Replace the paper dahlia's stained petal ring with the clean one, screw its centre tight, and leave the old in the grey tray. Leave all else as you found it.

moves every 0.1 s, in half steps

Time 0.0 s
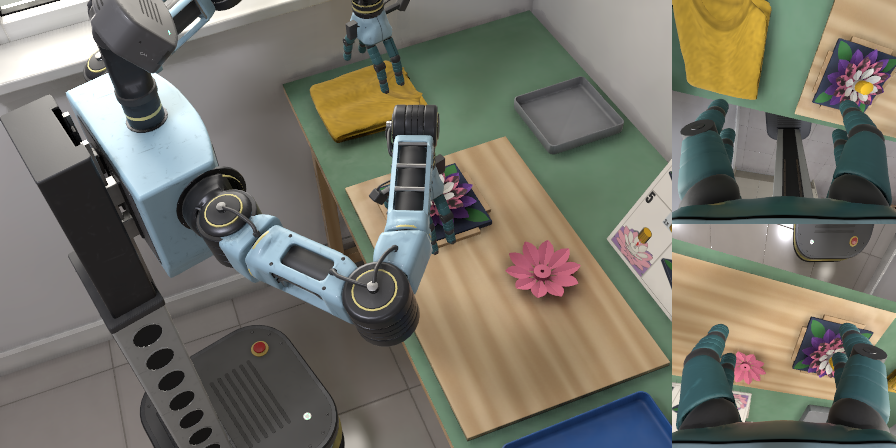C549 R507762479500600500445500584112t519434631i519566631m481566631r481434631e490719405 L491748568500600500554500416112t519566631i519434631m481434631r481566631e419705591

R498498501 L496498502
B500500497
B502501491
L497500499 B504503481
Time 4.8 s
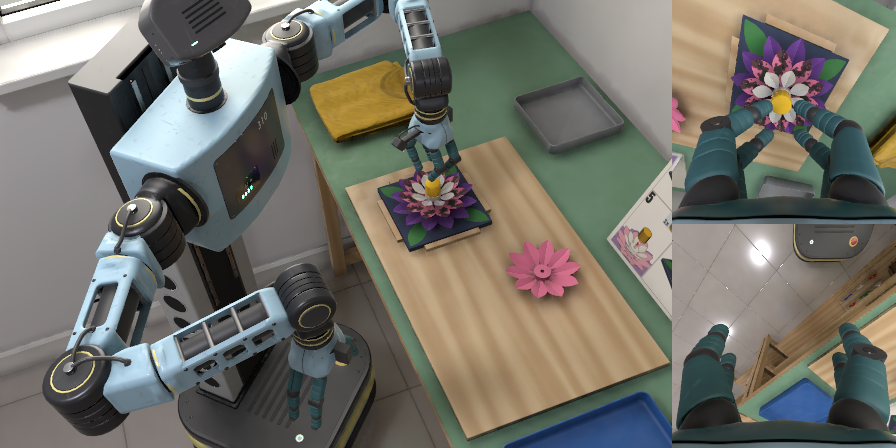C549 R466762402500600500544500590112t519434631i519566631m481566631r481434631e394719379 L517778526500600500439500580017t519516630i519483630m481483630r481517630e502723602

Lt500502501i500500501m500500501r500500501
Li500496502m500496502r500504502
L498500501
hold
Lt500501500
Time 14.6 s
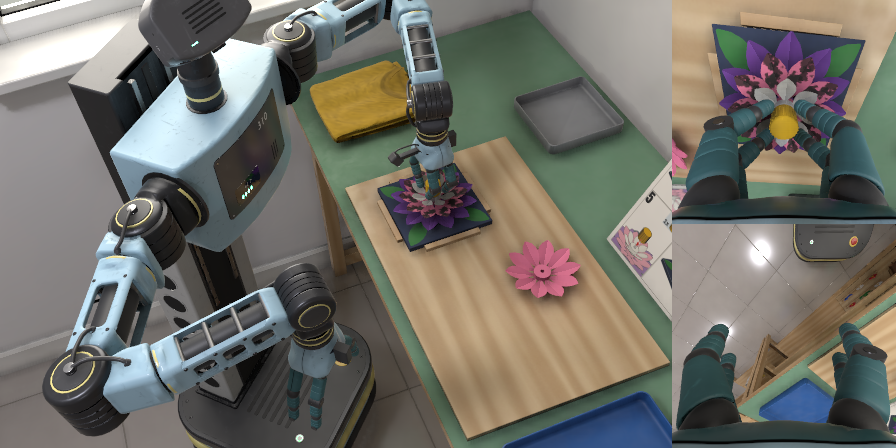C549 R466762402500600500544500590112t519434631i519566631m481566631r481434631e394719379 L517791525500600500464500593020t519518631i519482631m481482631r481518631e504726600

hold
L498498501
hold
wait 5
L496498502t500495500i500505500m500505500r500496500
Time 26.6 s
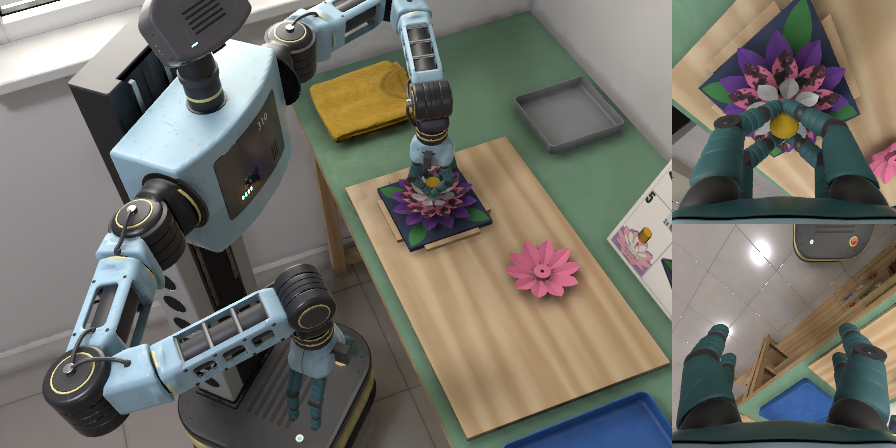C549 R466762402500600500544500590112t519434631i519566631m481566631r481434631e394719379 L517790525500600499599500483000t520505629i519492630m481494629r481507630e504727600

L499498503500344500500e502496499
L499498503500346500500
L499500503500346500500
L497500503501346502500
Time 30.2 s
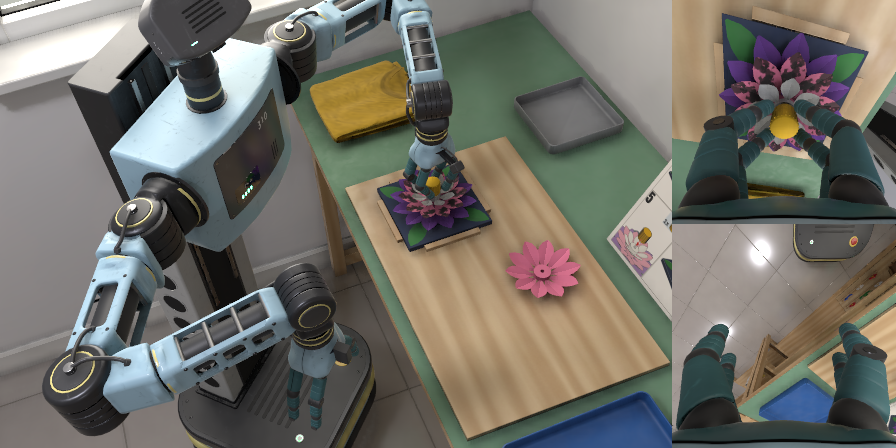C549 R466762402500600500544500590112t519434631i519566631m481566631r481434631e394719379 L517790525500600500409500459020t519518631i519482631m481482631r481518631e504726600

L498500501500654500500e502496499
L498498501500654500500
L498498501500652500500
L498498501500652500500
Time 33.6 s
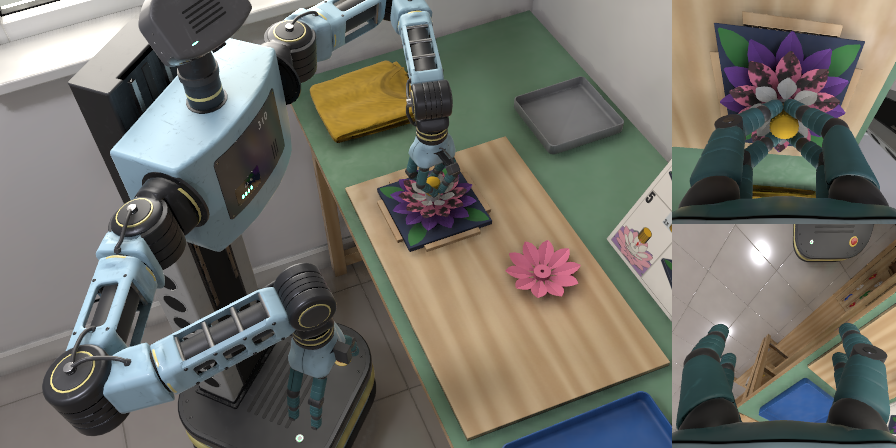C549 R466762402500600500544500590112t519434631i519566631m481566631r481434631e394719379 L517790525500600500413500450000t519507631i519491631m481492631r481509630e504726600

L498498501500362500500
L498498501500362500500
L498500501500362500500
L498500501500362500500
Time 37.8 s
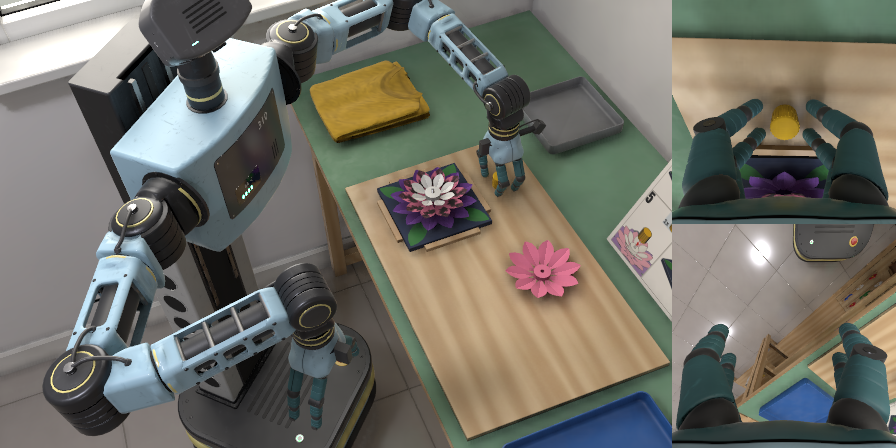C549 R466762402500600500544500590112t519434631i519566631m481566631r481434631e394719379 L553803538500600500533500406054t519535632i519465632m481465632r481535632e507729596

L497494499t500514499i500486499r500514499
L497484499t500506499m500494499
L498464501
L493442499e495480509
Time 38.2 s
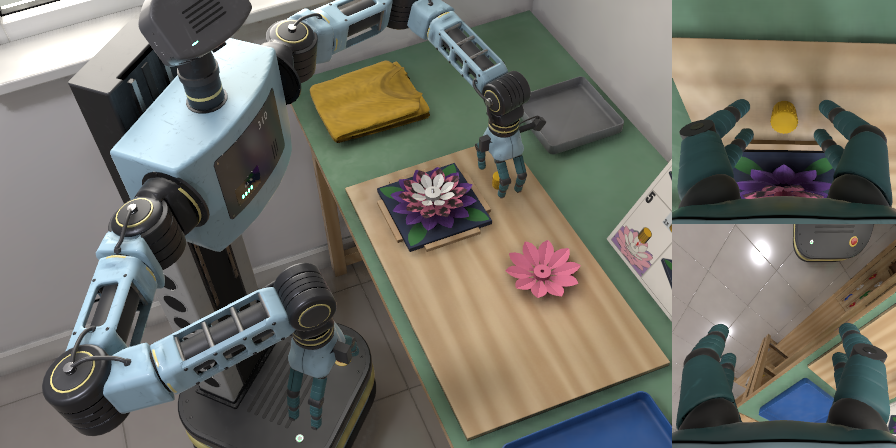C549 R466762402500600500544500590112t519434631i519566631m481566631r481434631e394719379 L553800538500600500533500406072t519544631i519456631m481456631r481544631e507729597

L485420496e495474509
L457420487
L417436473
L383458462
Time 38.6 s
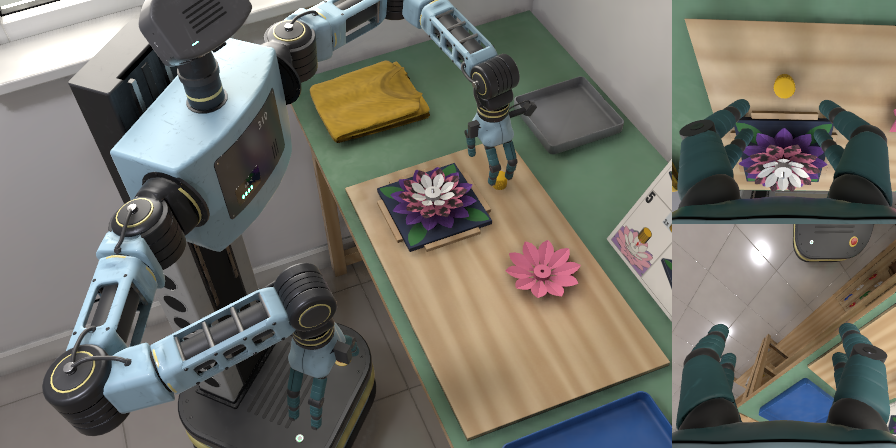C549 R466762402500600500544500590112t519434631i519566631m481566631r481434631e394719379 L544788535501600500533500406072t519544631i519456631m481456631r481544631e504725599

L360472455
L360482455
L372492458
L402510469
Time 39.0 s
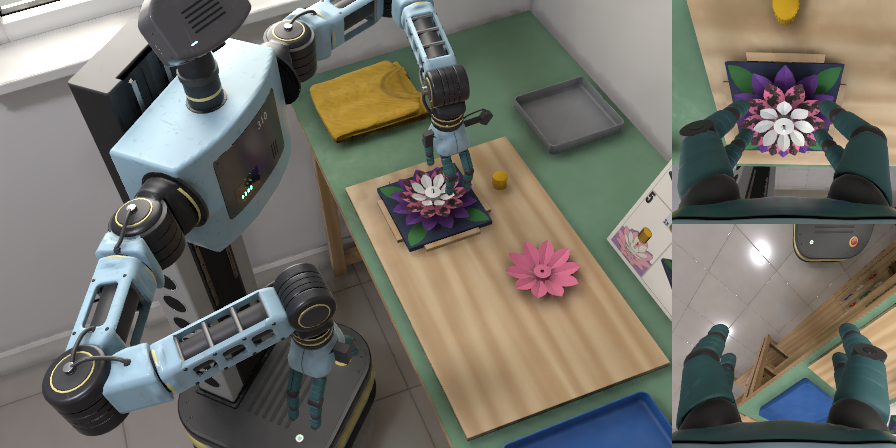C549 R466762402500600500544500590112t519434631i519566631m481566631r481434631e394719379 L523785527501600500533500406072t519544631i519456631m481456631r481544631e503725601

L436532481
L466548489
L485554496
L494544501
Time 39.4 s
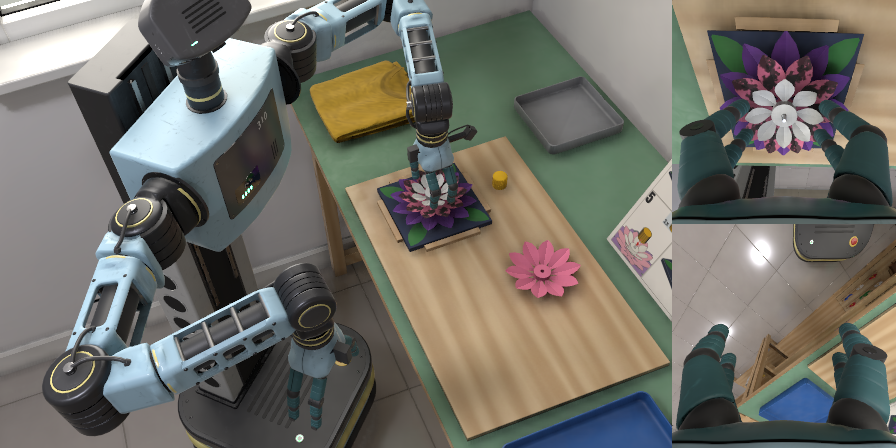C549 R466762402500600500544500590112t519434631i519566631m481566631r481434631e394719379 L517793525500600501533500406072t519544631i519456631m481456631r481544631e504727600

L496526502
hold
L498502501
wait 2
Lt500495500i500504500m500505500r500495500
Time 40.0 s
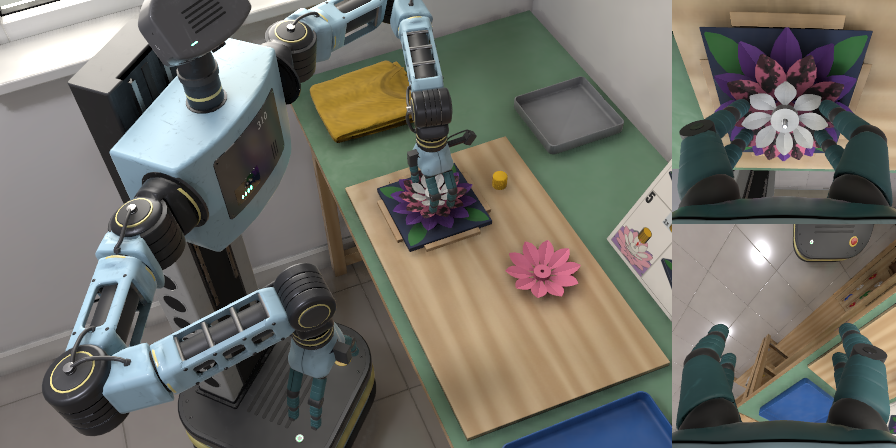C549 R466762402500600500544500590112t519434631i519566631m481566631r481434631e394719379 L517795525500600500533500406072t519544631i519456631m481456631r481544631e504728600

hold
Lt500495500i500504500m500506500r500495500
Lt500495500i500505500m500505500r500495500
Lt500499500m500501500r500499500
Lt500498500i500503500m500503500r500497500
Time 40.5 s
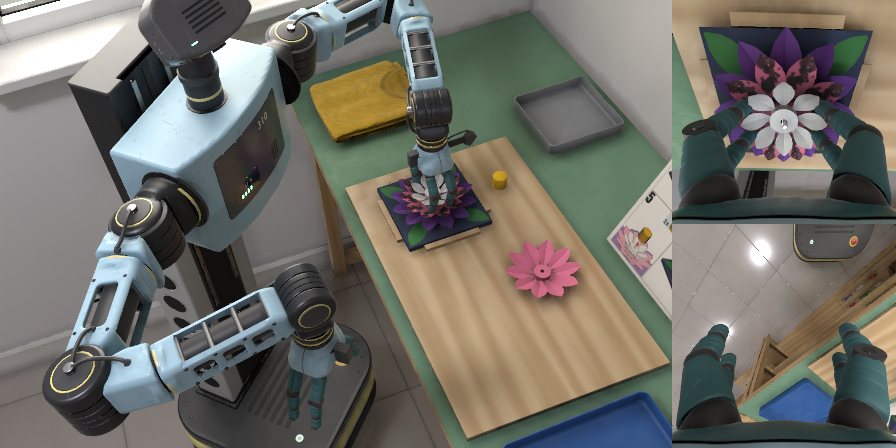C549 R466762402500600500544500590112t519434631i519566631m481566631r481434631e394719379 L517795525500600500533500406063t519539631i519460631m481460631r481540631e504728600

Lt500495500i500508500m500509500r500491500
Lt500491500i500513499m500514499r500486499
L498492501t500491499i500514498m500515498r500485498
L498480501
L498468501t500492499
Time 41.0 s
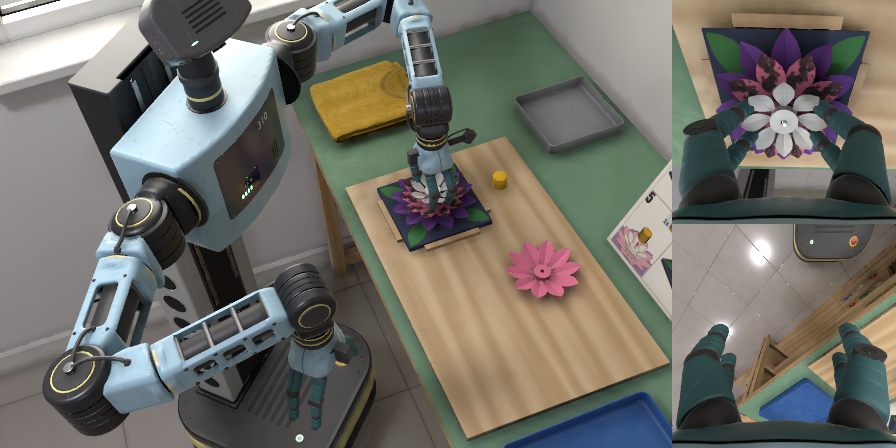C549 R466762402500600500544500590112t519434631i519566631m481566631r481434631e394719379 L517793525500600500533500406059t519537631i519462631m481463631r481538631e504727600

L498460501m500513499
L500458500
L498460501
L498468501
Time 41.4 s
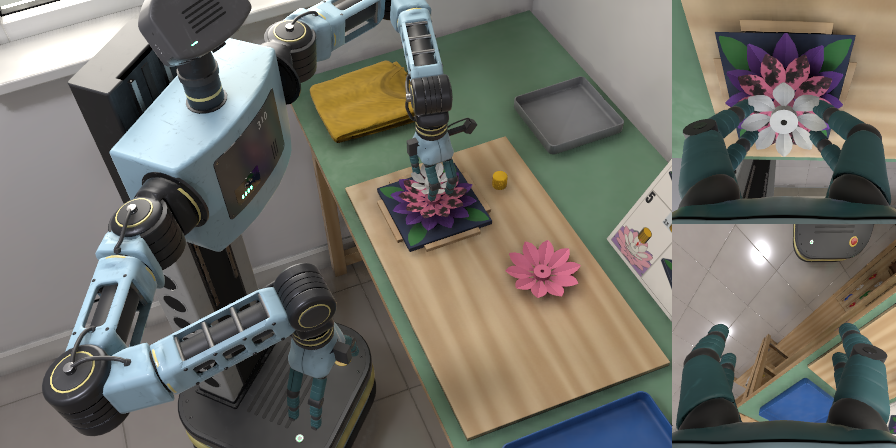C549 R466762402500600500544500590112t519434631i519566631m481566631r481434631e394719379 L517786525500600500533500406059t519537631i519462631m481463631r481537631e503726600

L498480501
hold
hold
hold
L502502481
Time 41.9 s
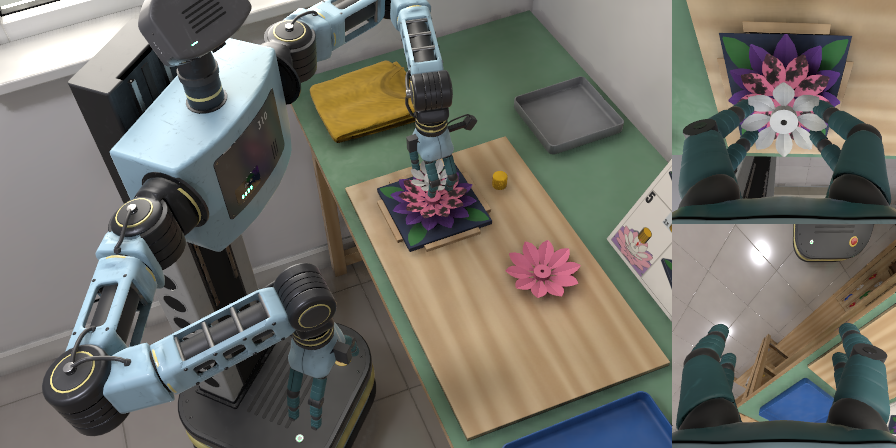C549 R466762402500600500544500590112t519434631i519566631m481566631r481434631e394719379 L517785525500600500533500406059t519537631i519462631m481463631r481537631e503725600

L505506458e535496462
L511510420e559502422
L517514389e571506392
L519518365e573512367
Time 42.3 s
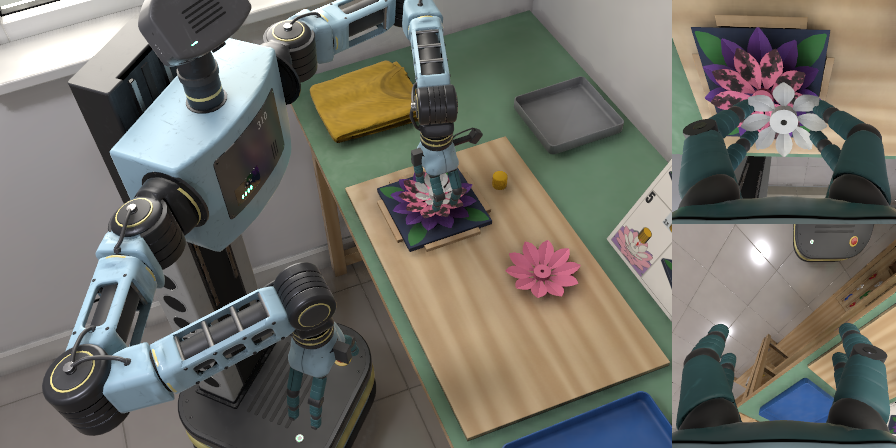C549 R466762402500600500544500590112t519434631i519566631m481566631r481434631e394719379 L519786515500600501533501406059t519537631i519462631m481463631r481537631e512726590

L519520356
L518520353
L517520360
L514530383
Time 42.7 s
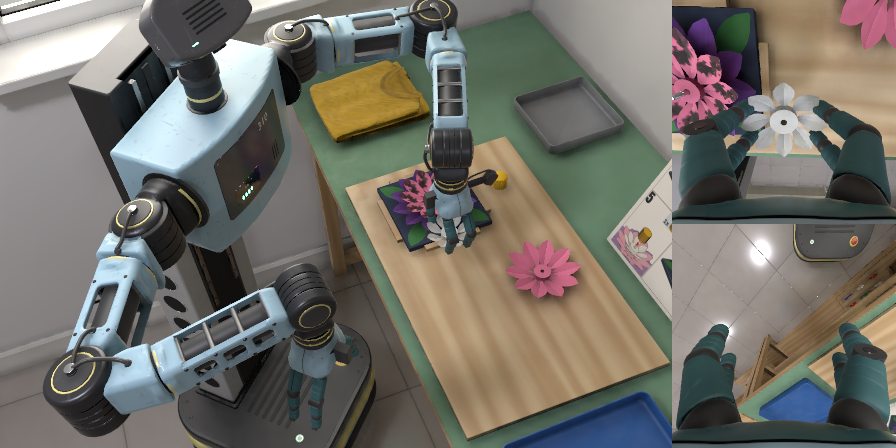C549 R466762402500600500544500590112t519434631i519566631m481566631r481434631e394719379 L523790491499600501533502406059t519537631i519462631m481463631r481537631e521728566

L511540414
L505550449
L503556474
L500556491
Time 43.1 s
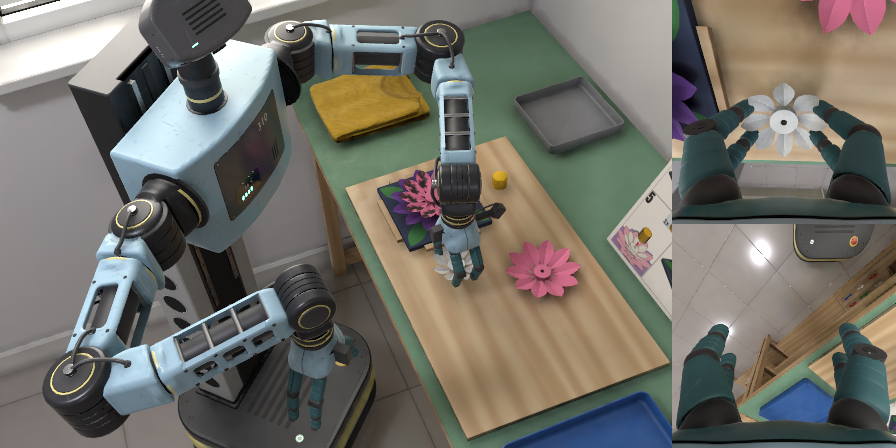C549 R466762401500600500544500590112t519434631i519566631m481566631r481434631e394719379 L524797479499600501533501406059t519537631i519462631m481463631r481537631e522732554

L500550500
L499534503
hold
L499506503
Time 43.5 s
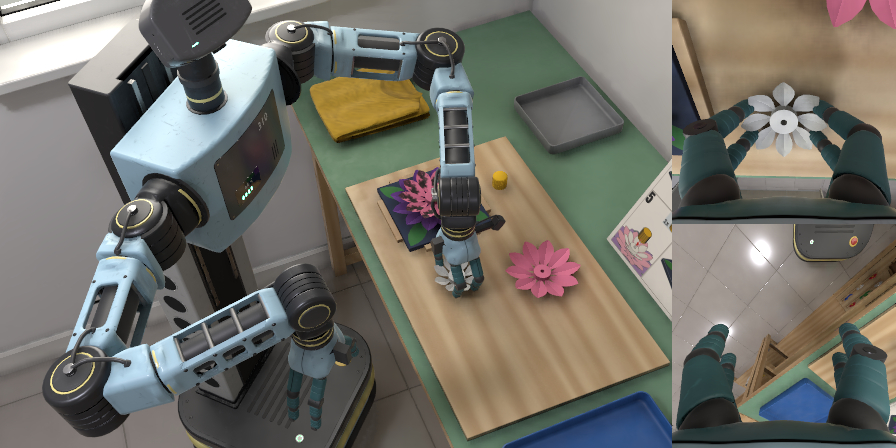C549 R466762402500600500544500590112t519434631i519566631m481566631r481434631e394719379 L524804478500600500533500406059t519537631i519462631m481463631r481537631e521735554

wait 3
Lt500494499i500509499m500510499r500490499
L499498503t500498500i500503500m500503500r500497500
L499496503t500501500i500499500m500499500r500501500
L499492503t500503500i500497500m500497500r500503500
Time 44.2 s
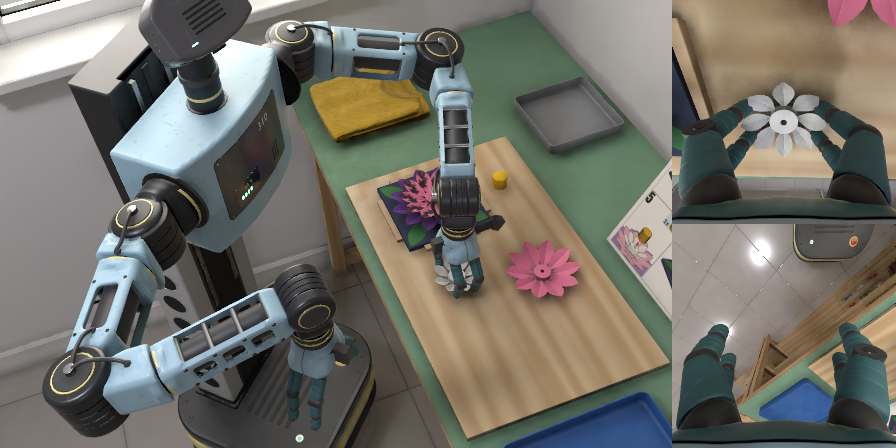C549 R466762402500600500544500590112t519434631i519566631m481566631r481434631e394719379 L524804479500600500533500406062t519538631i519460631m481461631r481539631e521735554

L498476501t500505500i500496500m500495500r500505500
L499454503t500517500i500484500m500483500r500517500
L499428507t500527500i500474500m500473500r500527500
L496412520t500521500i500478500m500478500r500522500
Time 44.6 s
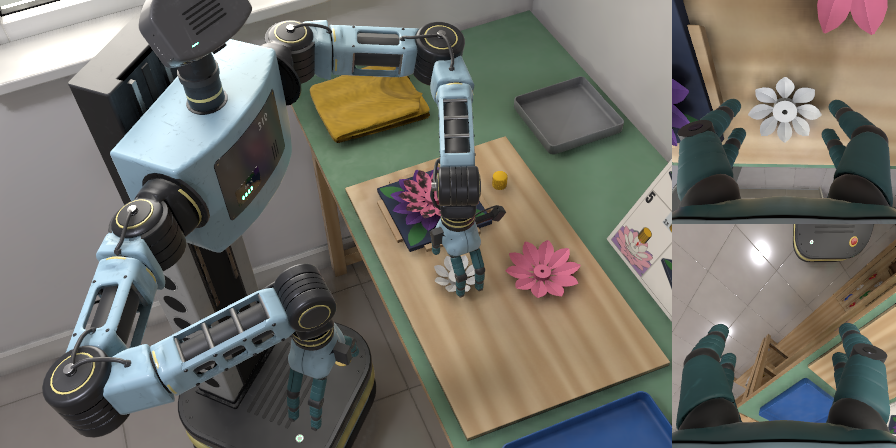C549 R466762402500600500544500590112t519434631i519566631m481566631r481434631e394719379 L524796479500600500533500406102t519560632i519442632m481441632r481559632e522732555

L489426558
L485448600
L481470635t500501500
L478482651e462480646
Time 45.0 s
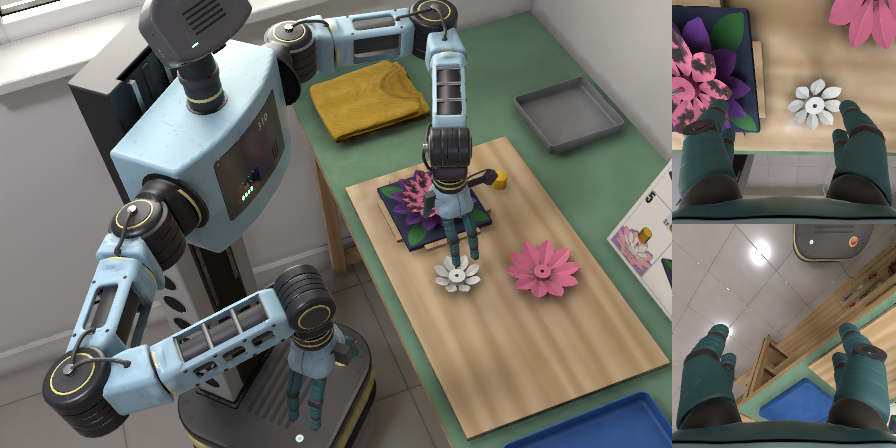C549 R466762402500600500544500590112t519434631i519566631m481566631r481434631e394719379 L522787495501600499533499406112t519566631i519434631m481434631r481566631e520728568

L476488657501502502500
L474492653
L476502634
L482514608
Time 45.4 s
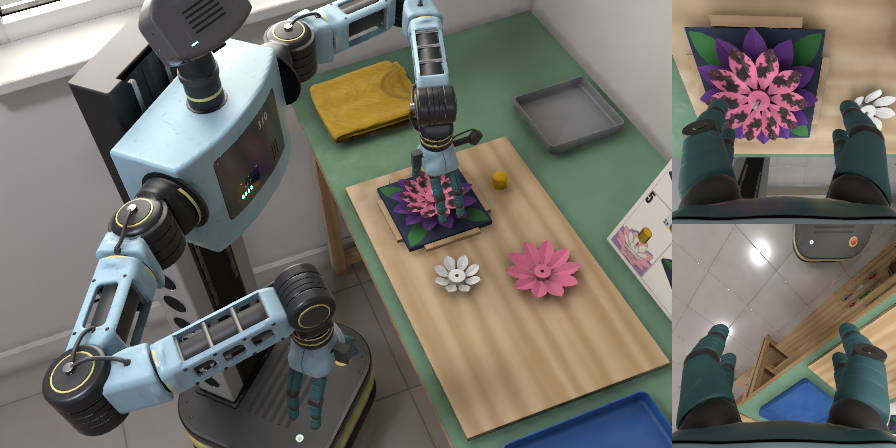C549 R466762402500600500544500590112t519434631i519566631m481566631r481434631e394719379 L518786519501600499533499405112t519566631i519434631m481434631r481566631e510726593

L488534569
L493548536
L496554515
L498552505
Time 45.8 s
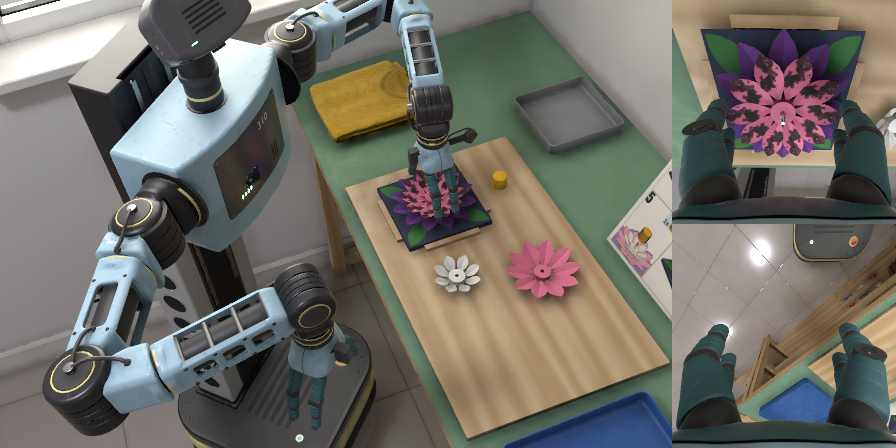C549 R466762402500600500544500590112t519434631i519566631m481566631r481434631e394719379 L517794525500600500533500405112t519566631i519434631m481434631r481566631e504727600

L497534503
L496518502
hold
hold
hold
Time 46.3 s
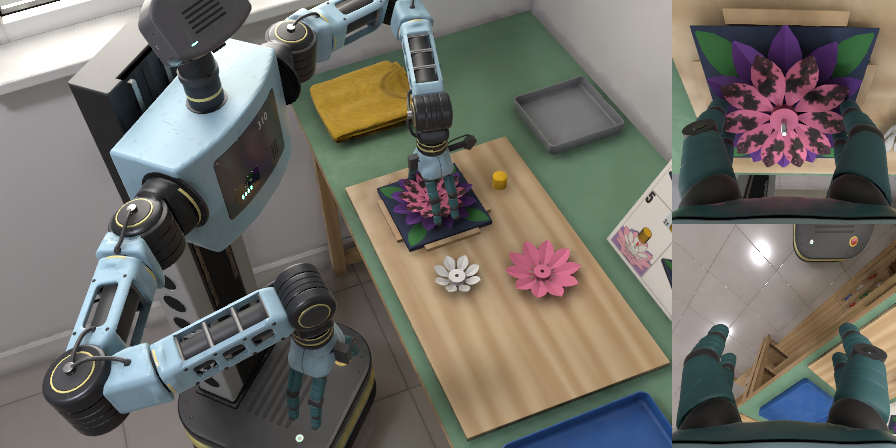C549 R466762402500600500544500590112t519434631i519566631m481566631r481434631e394719379 L517798525500600500533500405112t519566631i519434631m481434631r481566631e504728599

Lt500494500i500506500m500506500r500494500
Lt500493501i500505501m500505501r500495501
Lt500495501i500508502m500508502r500492502
Lt500496499i500504499m500503499r500496499
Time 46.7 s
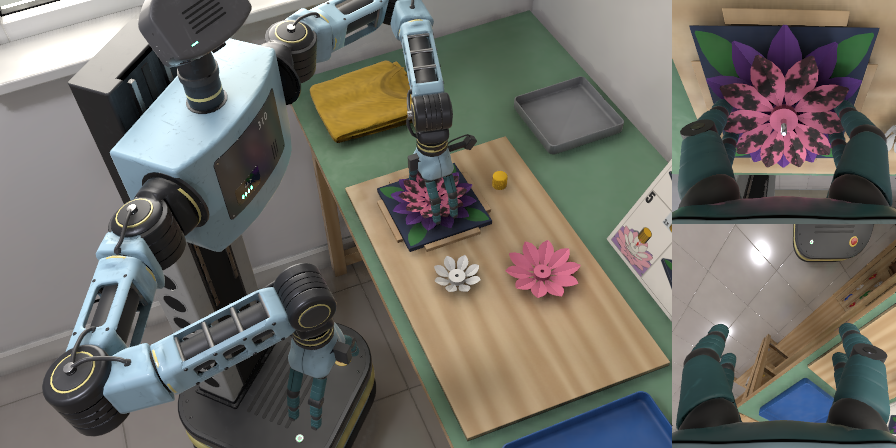C549 R466762402500600500544500590112t519434631i519566631m481566631r481434631e394719379 L517798525500600500533500405105t519561632i519439632m481439632r481561632e504728599

Lt500497499i500503499r500497499
Lt500496500i500502499m500502499r500497499
Lt500496500i500505500m500505500r500495500
Lt500498501i500503501m500504501r500497501
Lt500495501i500507502m500507502r500494502
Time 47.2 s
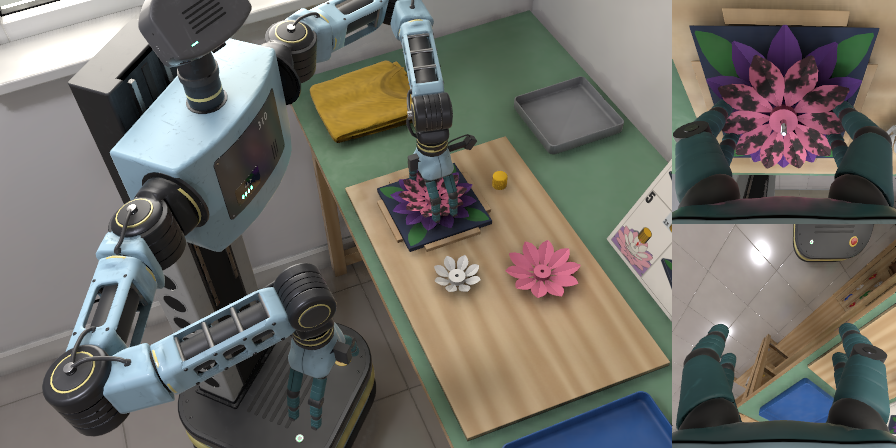C549 R466762402500600500544500590112t519434631i519566631m481566631r481434631e394719379 L517798525500600500533500405102t519558631i519440630m481440631r481559631e504728599

Lt500491502i500513503m500512503r500488503
L498496501t500488502i500516503m500516503r500484503
L498486501i500516503
L498472501
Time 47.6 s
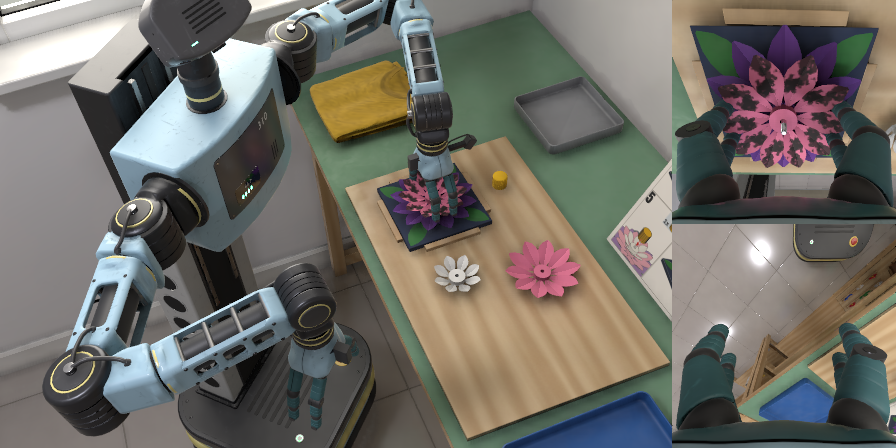C549 R466762402500600500544500590112t519434631i519566631m481566631r481434631e394719379 L517797525500600500533500405100t519557631i519441631m481441631r481557632e504728599

L499462503
L501456502
L498456501
L498460501
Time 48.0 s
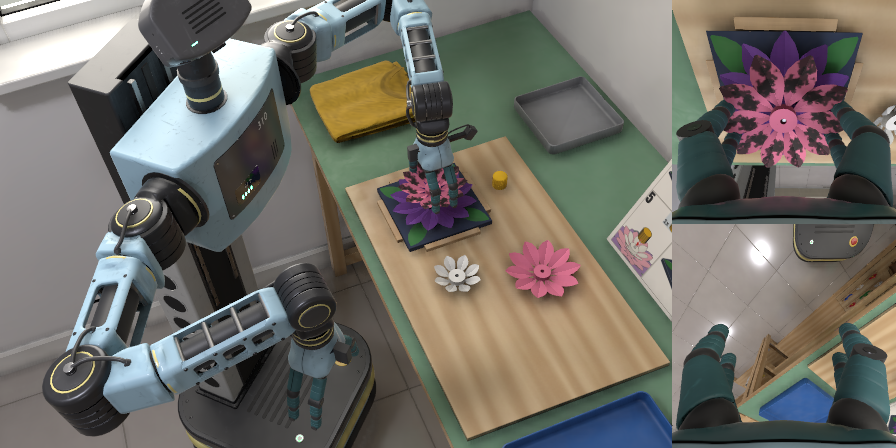C549 R466762402500600500544500590112t519434631i519566631m481566631r481434631e394719379 L517790525500600500533500405098t519556631i519442631m481442631r481557632e504726600

L498472501
hold
hold
hold
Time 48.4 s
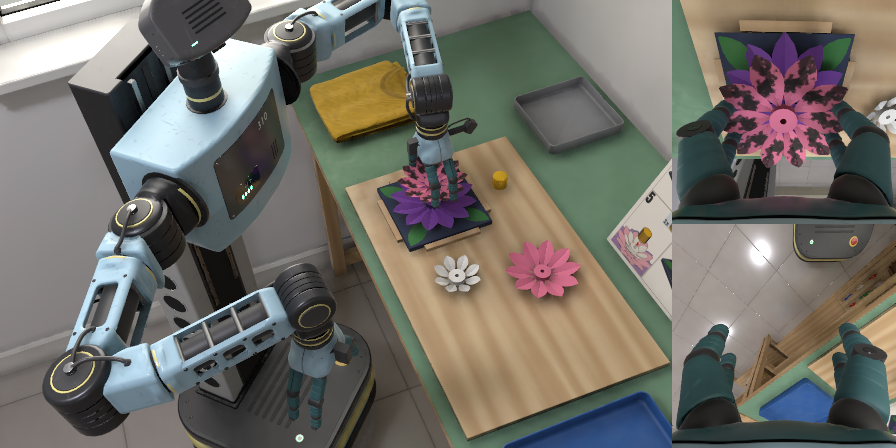C549 R466762402500600500544500590112t519434631i519566631m481566631r481434631e394719379 L517787525500600500533500405098t519556631i519442631m481442631r481557632e503726600

hold
L513498518501500497500
L527500540
L552502573501502493500
L571504601502504490500
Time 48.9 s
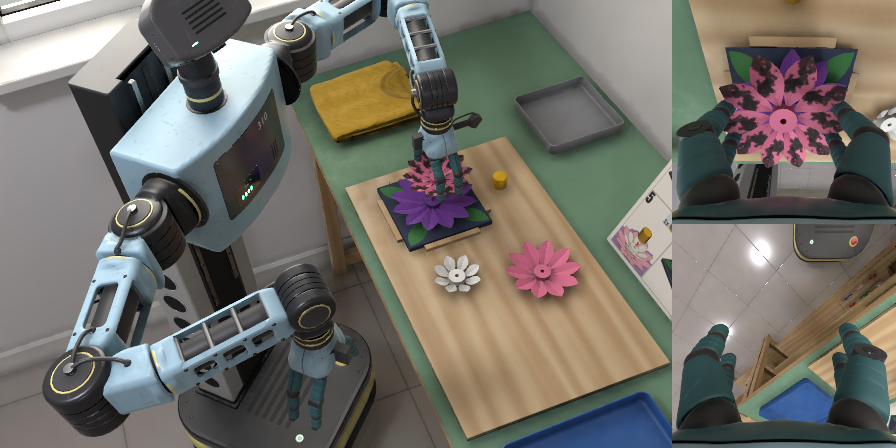C549 R466762402500600500544500590112t519434631i519566631m481566631r481434631e394719379 L521787530501600500532500405098t519556631i519442631m481442631r481557632e500725604

L586504619504504489500
L593504629504504489500
L596504632506504489500
L598504631505504487500
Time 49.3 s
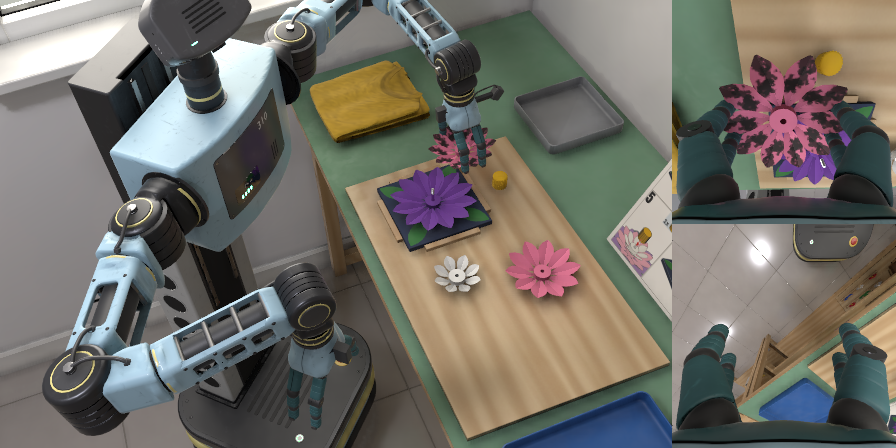C549 R466762402500600500544500590112t519434631i519566631m481566631r481434631e394719379 L536788551507600501530499405098t519556631i519442631m481442631r481557632e489724612

L605506626505504487500
L611506616505504487500
L623508604505504487500
L632510591504502485500
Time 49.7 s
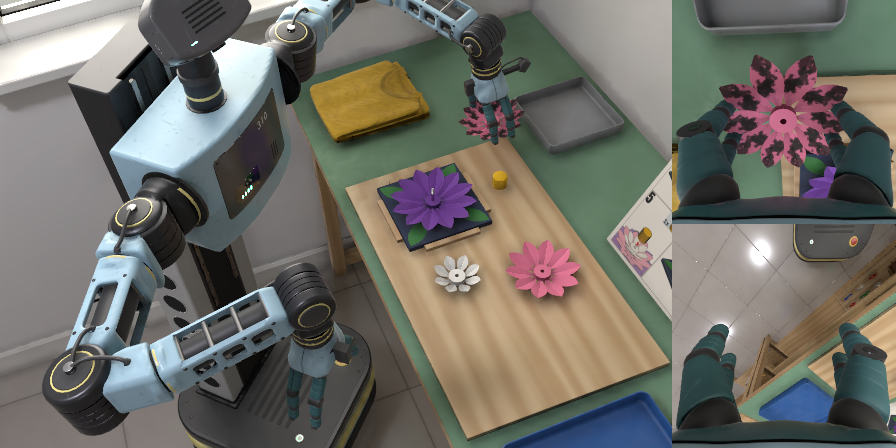C549 R466762402500600500544500590112t519434631i519566631m481566631r481434631e394719379 L555789571513599503527499404098t519556631i519442631m481442631r481556632e486723614

L641512576504504485500
L647512564504504485500
L647512555507504486500e578512440
L640514550507502486500e581510427
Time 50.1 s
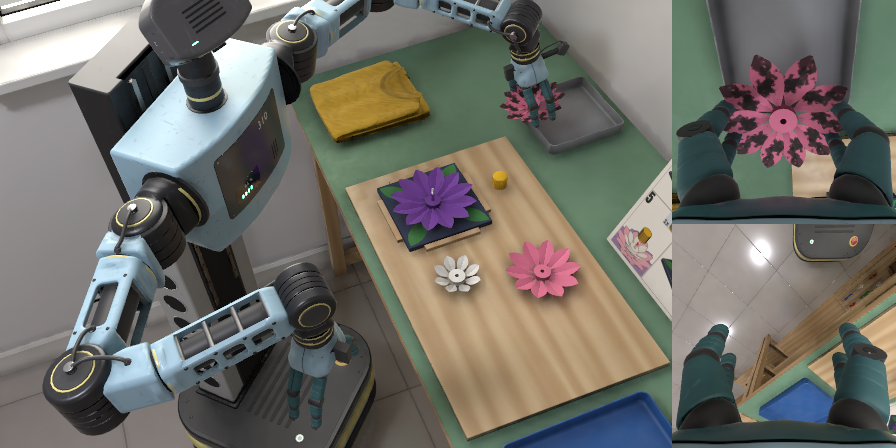C549 R466762402500600500544500590112t519434631i519566631m481566631r481434631e394719379 L579792583519598504525499403098t519556631i519442631m481442631r481557632e497726606

L613516538505502487500
L578520526504502489500
L541516512
hold
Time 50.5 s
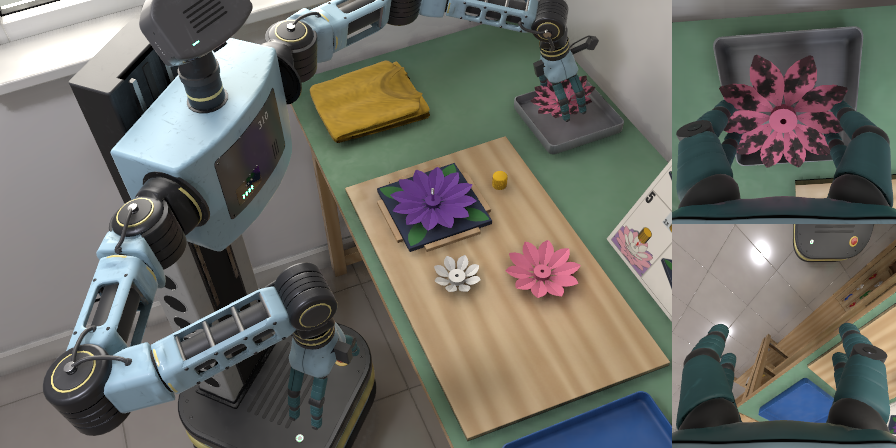C549 R466762402500600500544500590112t519434631i519566631m481566631r481434631e394719379 L594795588524597506524500403098t519556631i519442631m481442631r481556632e506727597

hold
hold
hold
hold
Lt499490502m501514503r501487502
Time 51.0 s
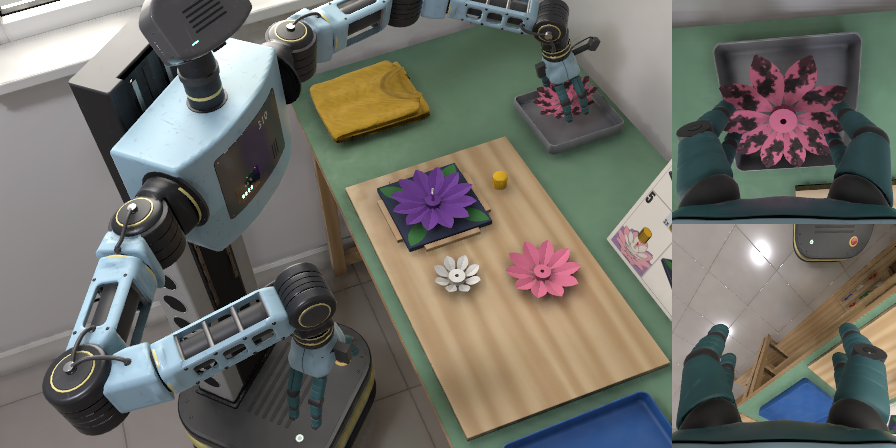C549 R466762402500600500544500590112t519434631i519566631m481566631r481434631e394719379 L595795588525597506524500403098t519556631i519442631m481442632r481556632e507727596

hold
L499498498
hold
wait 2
L499506489500502500500
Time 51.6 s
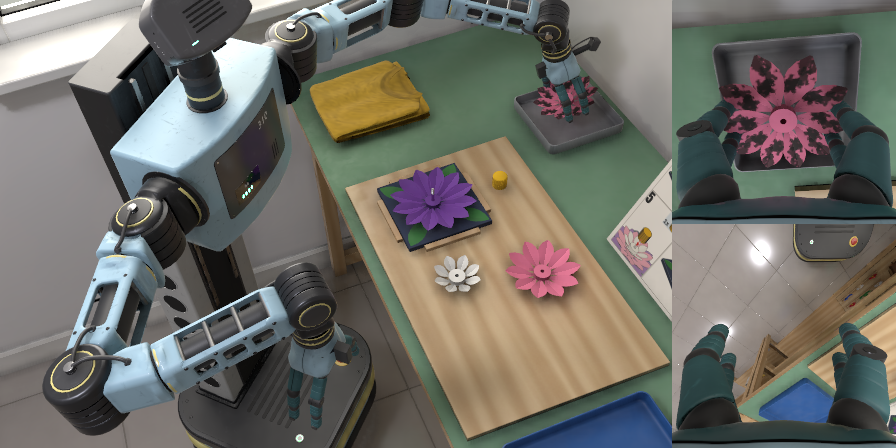C549 R466762402500600500544500590112t519434631i519566631m481566631r481434631e394719379 L595795588525597506524500403098t519556631i519442631m481442632r481556632e507728596

L502516481500504500500
L502528481
L501536488
L498538496
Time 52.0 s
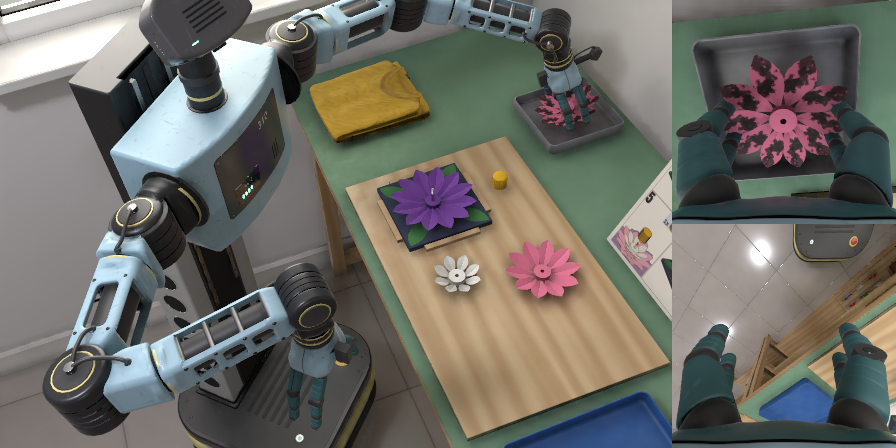C549 R466762402500600500544500590112t519434631i519566631m481566631r481434631e394719379 L596800586525597506523500403098t519556631i519442631m481442632r481556632e508729594

L497536499
L497524499
hold
hold
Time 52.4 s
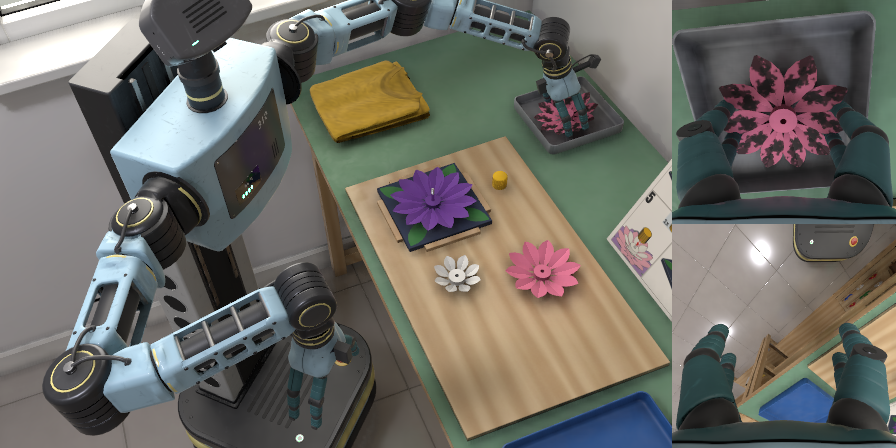C549 R466762402500600500544500590112t519434631i519566631m481566631r481434631e394719379 L596805585525597506523500403098t519556631i519442631m481442632r481556632e509731593

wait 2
Lt500495501i500507501m500507501r500494501
Lt500499500i500499500m500501500r500501500
Lt500502500i500498500m500498500r500502500
Lt500504500i500497500m500496500r500504500
Lt500509500i500495500m500495500r500507500
Lt500509500i500494500m500495500r500508500
